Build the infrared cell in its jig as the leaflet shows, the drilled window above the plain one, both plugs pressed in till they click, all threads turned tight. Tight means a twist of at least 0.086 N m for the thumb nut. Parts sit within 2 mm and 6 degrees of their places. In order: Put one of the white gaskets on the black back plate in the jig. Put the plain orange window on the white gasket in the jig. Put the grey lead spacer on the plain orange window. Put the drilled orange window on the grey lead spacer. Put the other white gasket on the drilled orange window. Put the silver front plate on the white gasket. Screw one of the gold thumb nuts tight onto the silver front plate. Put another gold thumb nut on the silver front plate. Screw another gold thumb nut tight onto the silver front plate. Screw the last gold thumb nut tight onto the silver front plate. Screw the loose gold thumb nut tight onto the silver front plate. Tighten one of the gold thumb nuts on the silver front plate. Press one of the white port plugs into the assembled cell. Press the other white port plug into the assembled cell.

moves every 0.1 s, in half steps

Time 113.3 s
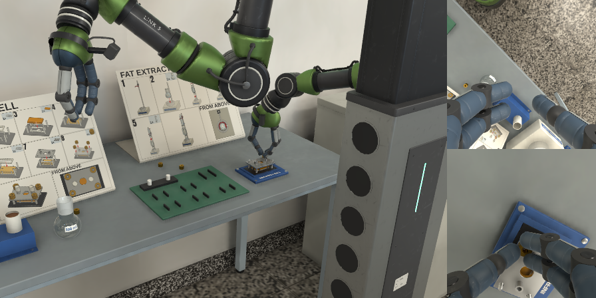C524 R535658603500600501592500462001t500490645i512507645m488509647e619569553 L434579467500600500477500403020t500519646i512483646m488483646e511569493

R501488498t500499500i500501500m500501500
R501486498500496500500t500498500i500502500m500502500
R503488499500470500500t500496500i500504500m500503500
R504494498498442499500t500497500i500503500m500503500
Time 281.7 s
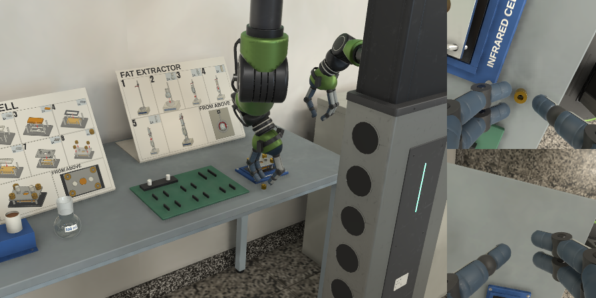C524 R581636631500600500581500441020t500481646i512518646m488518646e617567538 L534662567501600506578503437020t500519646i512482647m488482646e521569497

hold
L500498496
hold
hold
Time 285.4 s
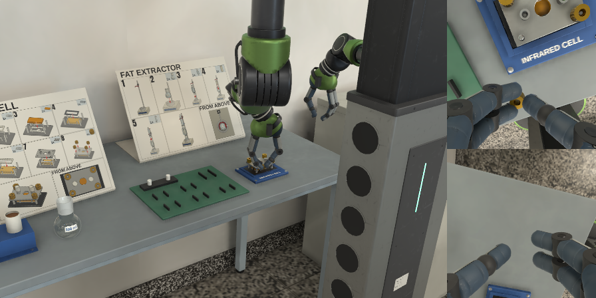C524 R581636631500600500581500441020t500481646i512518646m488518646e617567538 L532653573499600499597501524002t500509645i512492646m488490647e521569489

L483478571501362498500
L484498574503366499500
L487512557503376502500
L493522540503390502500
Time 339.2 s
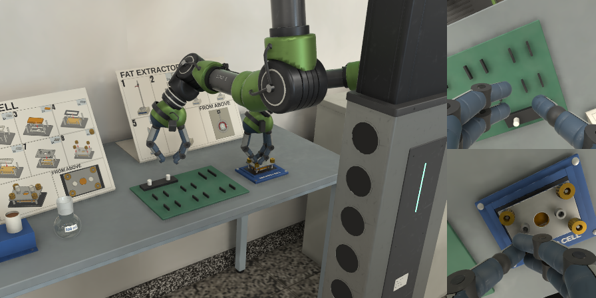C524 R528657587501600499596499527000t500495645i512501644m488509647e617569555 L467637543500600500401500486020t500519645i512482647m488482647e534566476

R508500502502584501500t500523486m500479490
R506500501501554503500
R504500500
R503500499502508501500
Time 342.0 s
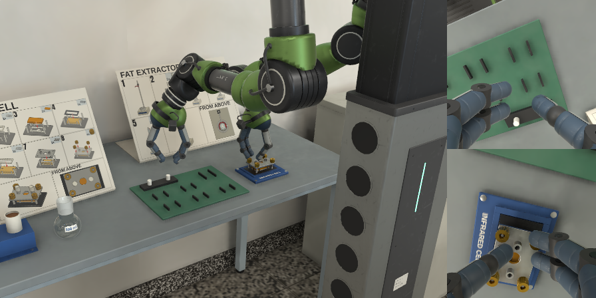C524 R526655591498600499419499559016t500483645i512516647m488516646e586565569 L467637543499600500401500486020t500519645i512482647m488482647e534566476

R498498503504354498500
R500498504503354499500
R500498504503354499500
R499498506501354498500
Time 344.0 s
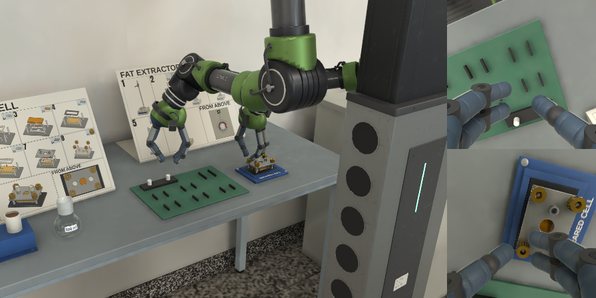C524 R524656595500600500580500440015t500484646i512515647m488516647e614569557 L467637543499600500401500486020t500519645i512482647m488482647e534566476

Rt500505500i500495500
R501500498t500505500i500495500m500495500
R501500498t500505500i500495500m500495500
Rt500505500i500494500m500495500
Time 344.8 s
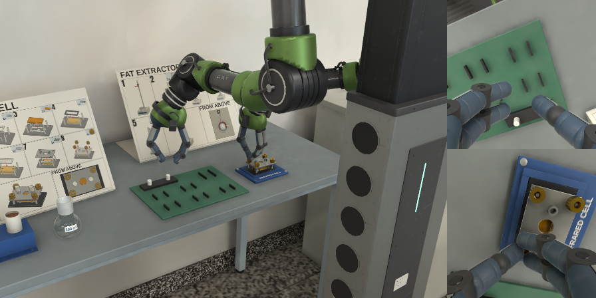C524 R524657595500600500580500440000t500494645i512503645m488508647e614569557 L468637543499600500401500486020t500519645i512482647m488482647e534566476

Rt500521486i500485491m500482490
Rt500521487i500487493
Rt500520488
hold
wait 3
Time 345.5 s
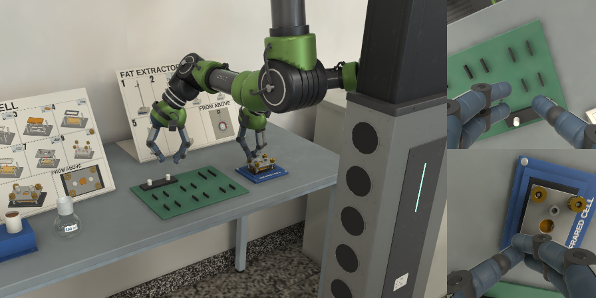C524 R524657595500600500580500440000t500494644i512500643m488509647e614569557 L467637543499600500401500486020t500519645i512482647m488482647e534566476

R505500496498532499500
R505500496500564500500
R506500494500594500500
R507500492502610501500
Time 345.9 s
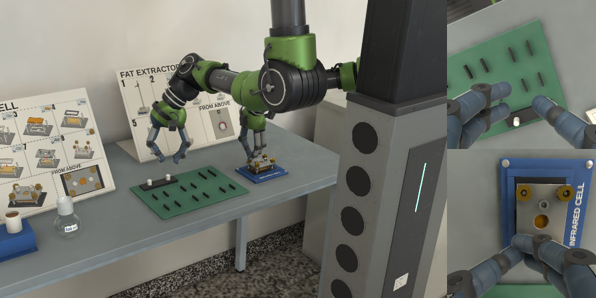C524 R524657595500600499560499420000t500494644i512500643m488509647e612569558 L467637543500600500401500486020t500519645i512482647m488482647e534566476

R505498491502620501500i500490495
R503498490503624499500
R501498491501624498500
R501498491501624498500
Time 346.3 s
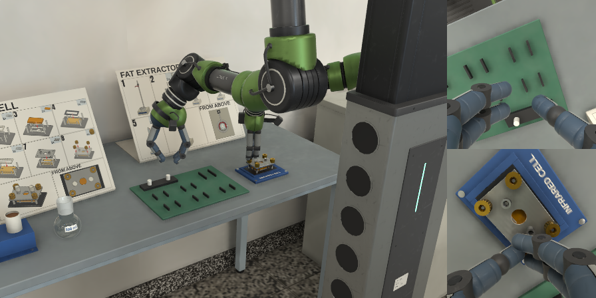C524 R525657594499600500492500400000t500494644i512500643m488509647e602569560 L467637543499600500401499486020t500519645i512482647m488482647e534566476

R498498492500624500500
R498498492498626499500
R495498492498626499500
R495498492499626497500
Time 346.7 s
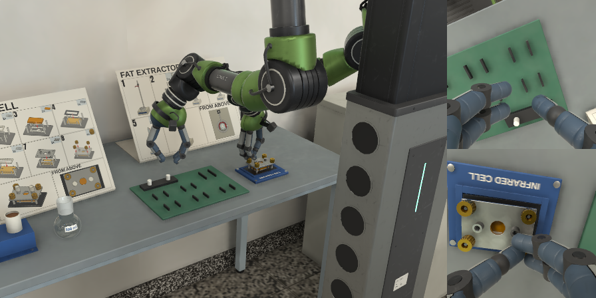C524 R524657593499600500434499425000t500495644i512500643m488509647e590567563 L467637543499600500401499486020t500519645i512482647m488482647e534566476

R494498494499624497500
R493498496499624497500
R494498499498624499500
R494498499498624499500
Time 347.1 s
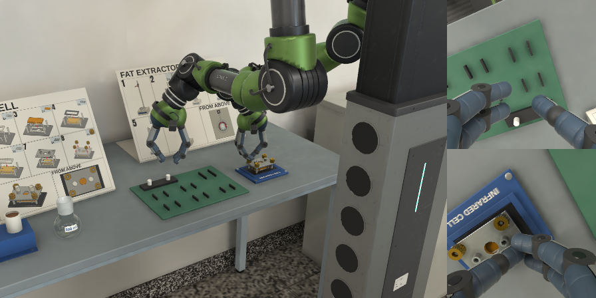C524 R524657592500600500401500489000t500494644i512499643m488509647e580563568 L467637543499600500401499486020t500519645i512482647m488482647e534566476

R493498500500624500500
R493498503498624499500
R493498503499624502500
R495498504499626502500
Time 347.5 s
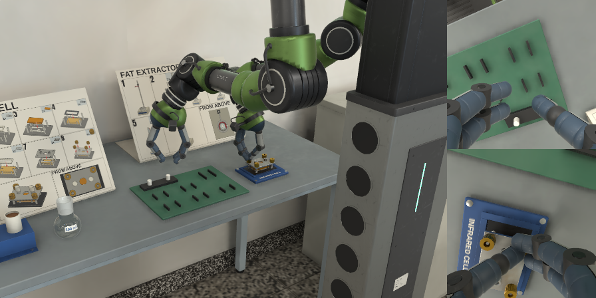C524 R522657593500600501424500565000t500495644i512499643m488509647e580563572 L467637543500600500401500486020t500519645i512482647m488482647e534566476

R497498505499626502500
R499498506497624501500
R499498506497624501500
R500498507500624500500
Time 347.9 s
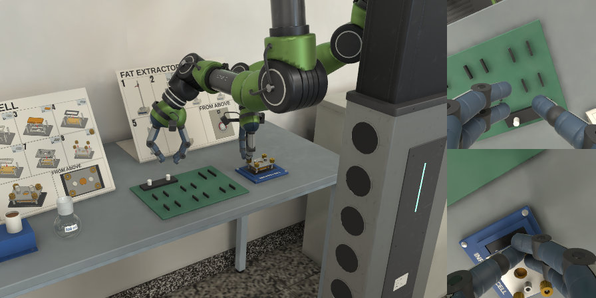C524 R522657593500600500488500599000t500495644i512499643m488509647e587565572 L467637543500600500401500486020t500519645i512482647m488482647e534566476

R503498507500624500500
R503498507501624503500
R506498506501624503500
R506498506501624503500
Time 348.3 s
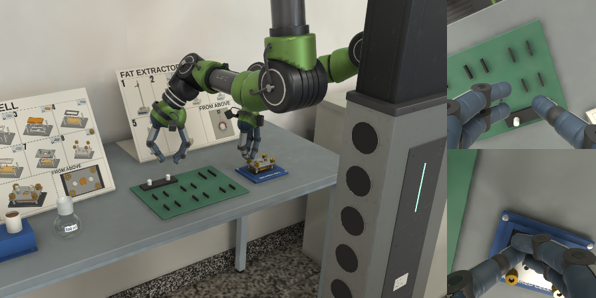C524 R522657594501600500550500586000t500495644i512499643m488509647e599568566 L467637543500600500401500486020t500519645i512482647m488482647e534566476

R507498504502624501500
R508498502502624501500
R508498502502618501500
R510498503502608501500
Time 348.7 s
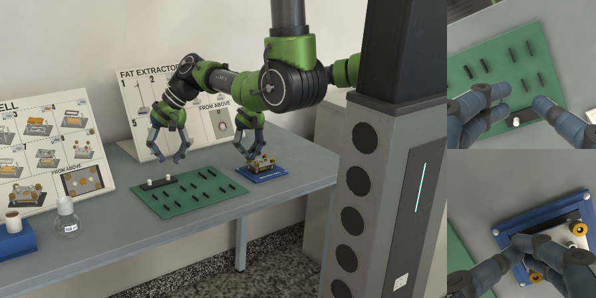C524 R523657595501600499598499522000t500495644i512499643m488509647e609569559 L467637543500600500401500486020t500519645i512482647m488482647e534566476

R510498503503598502500
R507498504503570502500
hold
R503500502
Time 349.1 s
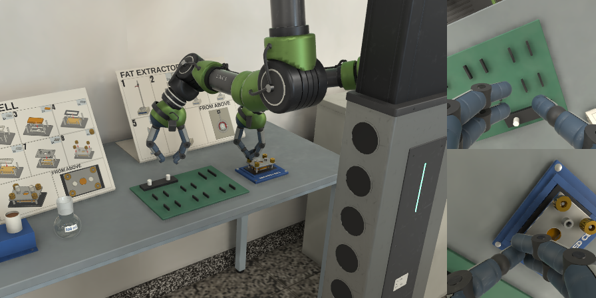C524 R523657595500600499598500478000t500495644i512499643m488509646e613569557 L467637543500600500401500486020t500519645i512482647m488482647e534566476

hold
hold
hold
R505496503t500518489i500492495m500483491
R505494503t500509495i500500499m500490495
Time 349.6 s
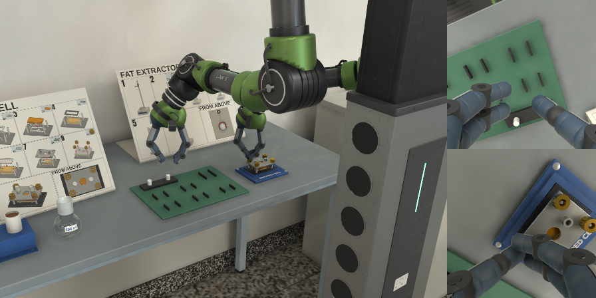C524 R523656595500600499597500476000t500495644i512499643m488509646e613569557 L467637543500600500401500486020t500519645i512482647m488482647e534566476

R505490503t500495500i500511502m500502499
R503488502t500488502i500516503m500507500
R503488502502488501500m500508500
R504494500500474500500
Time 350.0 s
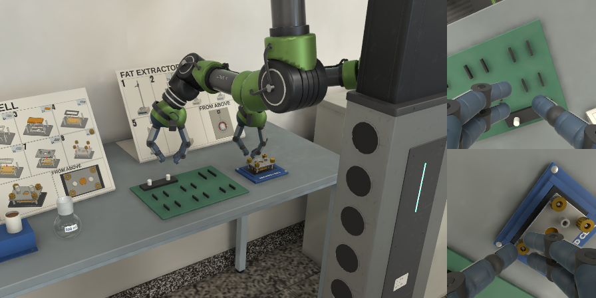C524 R523655595500600500597500476006t500488644i512510645m488512646e614569557 L467637543499600500401500486020t500519645i512482647m488482647e534566476

R509498501500452500500m500503501
R510500499500432500500
R512498500500406500500
R512498500500384500500
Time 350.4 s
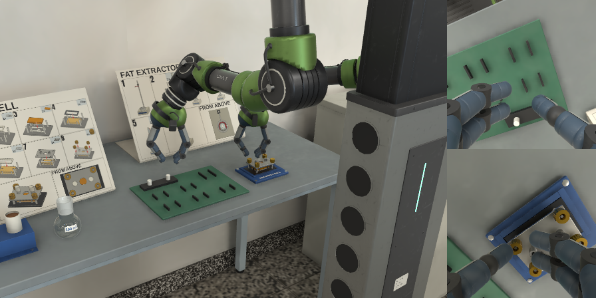C524 R525655595501600500599499513016t500483645i512516646m488517647e612569557 L467637543499600500401500486020t500519645i512482647m488482647e534566476

R512498500501366503500
R513498501499358502500
R514498499499354502500
R516498500498354499500
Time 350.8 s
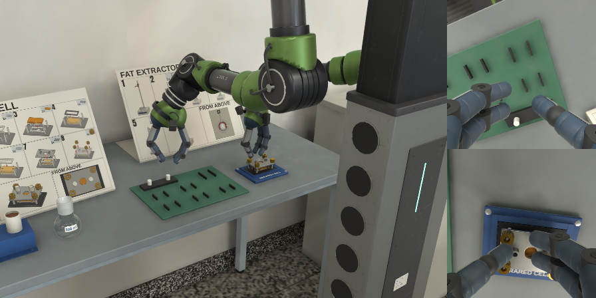C524 R527655596500600501559499581016t500483645i512516646m488516647e604569563 L467637543499600500401499486020t500519645i512482647m488482647e534566476

R517498499498354499500
R516498500499354497500
R519498500499354497500
R519498500499354497500
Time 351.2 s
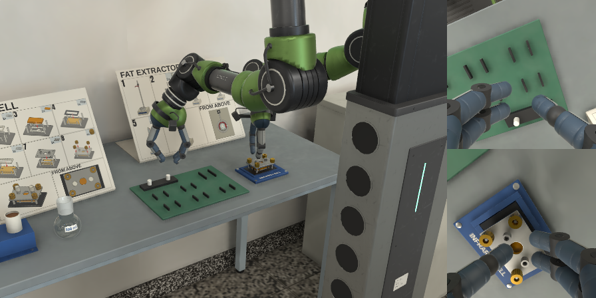C524 R529655596499600501487499599016t500483645i512516646m488516647e594567569 L467637543499600500401499486020t500519645i512482647m488482647e534566476

R519498500499354497500
R519498500502354497500
R519498500502354497500
R519498500504354498500
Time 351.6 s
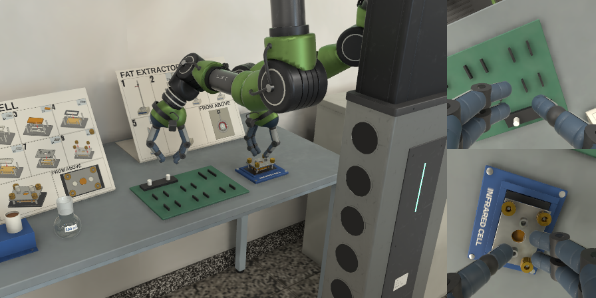C524 R533655596499600499411499545016t500483645i512516646m488516647e589566569 L467637543499600500401500486020t500519645i512482647m488482647e534566476

R519498500503354499500
R519498500503354499500
R519498500503354499500
R519498500503354499500
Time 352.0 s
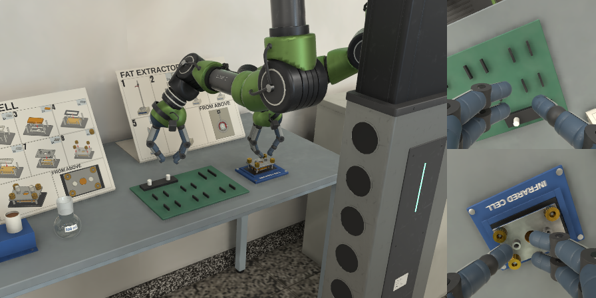C524 R535655596499600499408499462016t500483645i512516646m488516647e596568563 L467637543500600500401500486020t500519645i512482647m488482647e534566476

R519500500503354499500
R519500500503354499500
R519500500502354501500
R519498500502354501500
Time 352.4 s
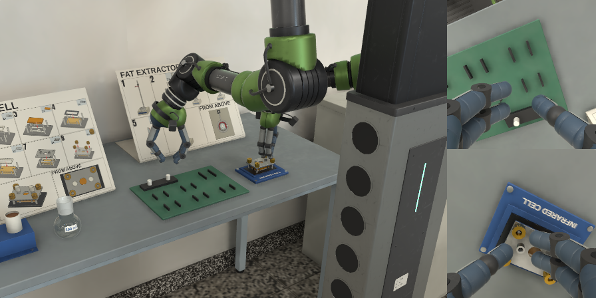C524 R538655596501600499470499405016t500483645i512516646m488516647e611569558 L467637543500600500401500486020t500519645i512482647m488482647e534566476

R517498499501356503500
R516498500501364503500
R513498501500380504500
R511498502501400505500
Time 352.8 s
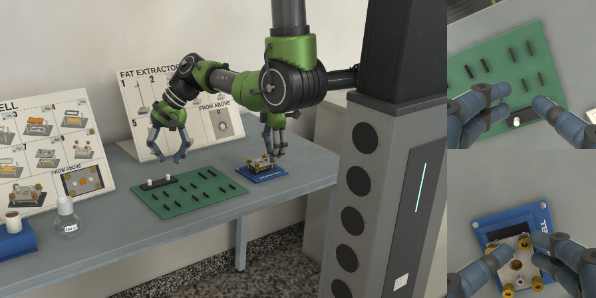C524 R541655596502600499548498413016t500483645i512516646m488516647e624568553 L468637543499600500401500486020t500519645i512482647m488482647e534566476

R506498501501426505500
R504498500502450504500
R503506499501472503500
R503512499
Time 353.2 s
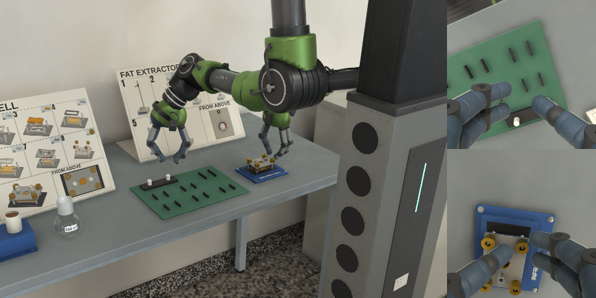C524 R542655596500600500576500435016t500483645i512516646m488516647e628568550 L468637543499600500401499486020t500519645i512482647m488482647e534566476

R503512499
Rt500504500i500496500m500495500
R501502498500500500500t500505500m500494500
Rt500505500i500495500m500494500
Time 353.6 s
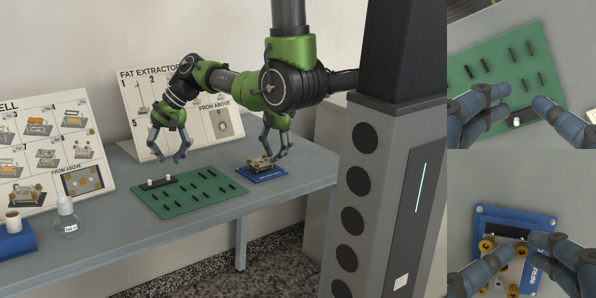C524 R542656596500600500577500436011t500486646i512514646m488513647e628568550 L468637543499600500401499486020t500519645i512482647m488482647e534566476

Rt500505500i500495500m500494499
Rt500505500i500495500m500494499
Rt500505500i500495500m500494500
Rt500505500i500495500
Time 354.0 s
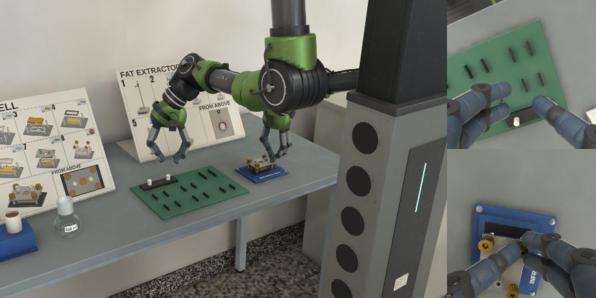C524 R542657596500600500577500437000t500492646i512508647m488508647e628568550 L468637543499600500401499486020t500519645i512482647m488482647e534566476

Rt500502499i500499499m500498499
Rt500508496i500495497m500493496
Rt500514492i500491495m500488493
Rt500510495i500495498m500491496
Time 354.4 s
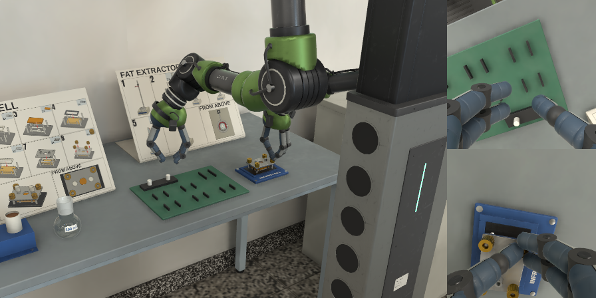C524 R542657596500600500577500437000t500493645i512503644m488508647e627568550 L467637543499600500401500486020t500519645i512482647m488482647e534566476

hold
hold
R504500498500528500500
R505500496500558500500
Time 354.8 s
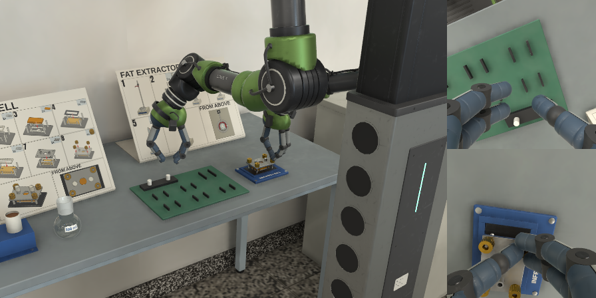C524 R542657596500600499575500434000t500493645i512503644m488508647e627568550 L467637543499600500401500486020t500519645i512482647m488482647e534566476

R505500496500584500500
R505500496500598500500t500510494i500497498m500490495
R504500493503608499500t500513493i500495497m500488494
R502498492503614499500t500515492i500493497m500486493
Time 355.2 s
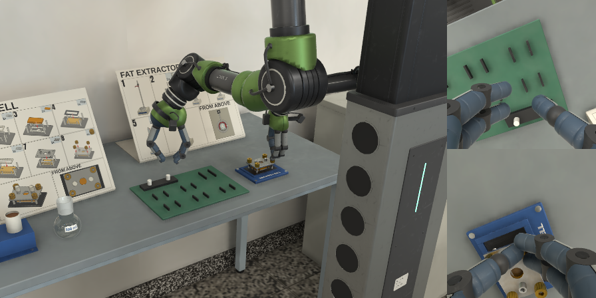C524 R543657595500600499522499402000t500493644i512502643m488508647e624568554 L467637543499600500401499486020t500519645i512482647m488482647e534566476

R502498492503616499500t500517490i500492496m500484492
R500498493500614500500t500519489i500491495m500483491
R500498493500614500500t500521487i500490494m500481490
R497498493498614499500t500521488i500491495
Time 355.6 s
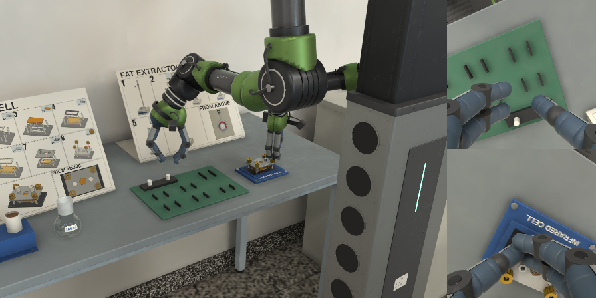C524 R543657594499600500456500410000t500494644i512500643m488509647e614569557 L467637543499600500401499486020t500519645i512482647m488482647e534566476

R497498493499614497500
R497498493499614497500
R496498495499614497500
R496498495500614500500t500519489i500493496m500482491
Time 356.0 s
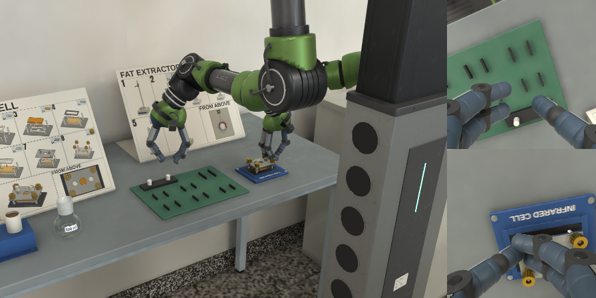C524 R542657593500600500409500459000t500494644i512500643m488509647e603569560 L467637543499600500401500486020t500519645i512482647m488482647e534566476

R495498497500614500500t500513493i500497499m500486494
R495498497500614500500t500510495i500499500m500489495
R496498500498596499500t500508496i500500501m500490496
R497498501498562499500t500509495i500499499m500489495
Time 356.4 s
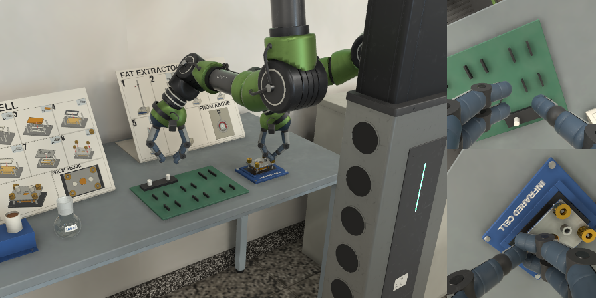C524 R541657593499600500401499515000t500497643i512503644m488507646e597568564 L467637543499600500401500486020t500519645i512482647m488482647e534566476

Rt500509496i500495498m500489495
Rt500511494i500493496m500487494
Rt500512493i500491496m500486493
Rt500514492i500489495m500484492
Rt500514492i500489495
R505496499t500508495i500494497m500488494
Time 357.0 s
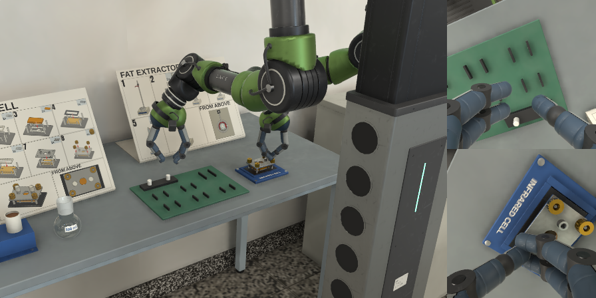C524 R540657593500600500404500527000t500500642i512503644m488507646e596568565 L467637543500600500401500486020t500519645i512482647m488482647e534566476

R505494499t500494501i500504501m500500498
R505492499t500484503i500513502m500509500
R502494501500494500500t500484503i500514503m500512502
R503496499500464500500
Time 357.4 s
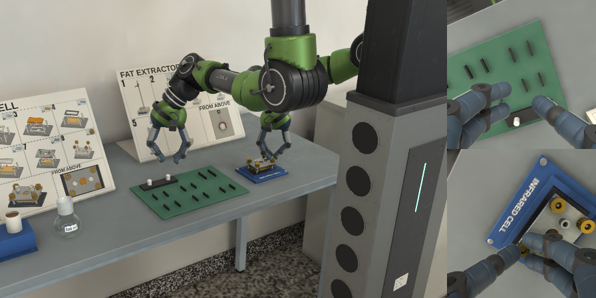C524 R541656593500600500404500527002t500491643i512509645m488509645e597568564 L468637543499600500401499486020t500519645i512482647m488482647e534566476

R504498500502426501500i500505501
R507498500502398501500i500501500
R510498499502386501500t500500501
R509498501500384500500i500499500
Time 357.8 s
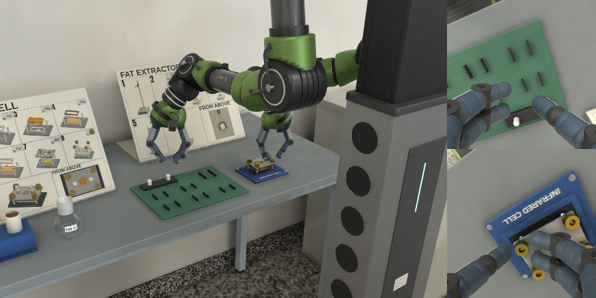C524 R541655593499600500403499476017t500482645i512517646m488516647e601569562 L467637543500600500401500486020t500519645i512482647m488482647e534566476

R508500502500382500500
R507500504500382500500
R507500504502386501500
R505502503503418499500
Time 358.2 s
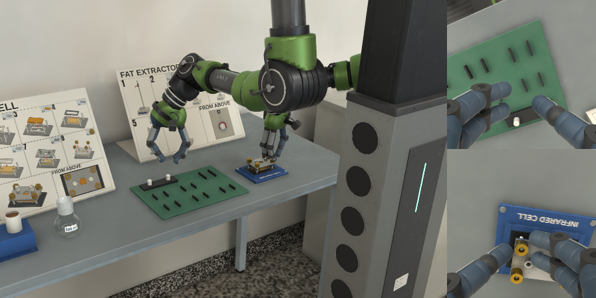C524 R542655594500600499434499425016t500483646i512516647m488516647e610569558 L467637543500600500401500486020t500519645i512482647m488482647e534566476

R504506500502456501500
R503506499
Rt500504500i500497500m500496500
R501502498t500506500i500495500m500494500
